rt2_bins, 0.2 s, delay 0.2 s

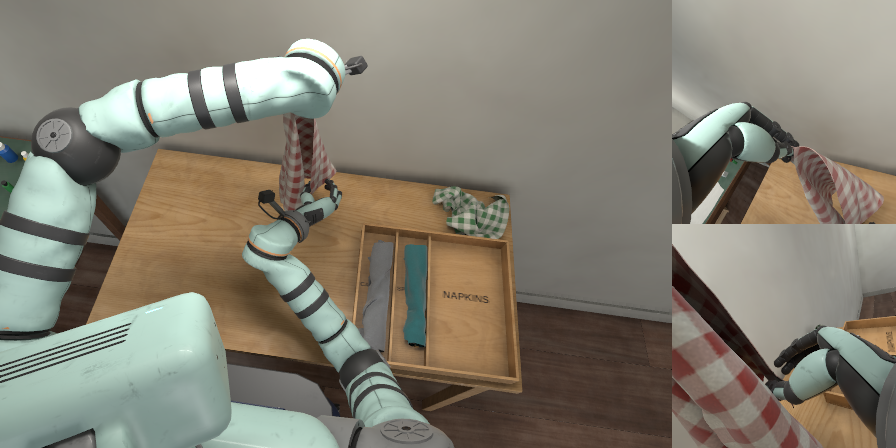R 539 -64 227, 91 16 -38, 18 -98 0, 20, tips 13 23 104, 18 55 106, 4 55 105. L 564 -15 447, 27 -9 -96, -64 -76 -11, 0, tips 12 -41 104, 19 -43 106, 3 -38 104. Base. Camera 52 -138 985, 47 3 -88, 14 -99 3

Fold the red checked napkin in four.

0 128 128 128 128 128 128 192 128 128 128 128 128 128 128 128 128 128 128 128 128 128 128 255 128 128 128 128 128 128 128 128 128 128 128 128
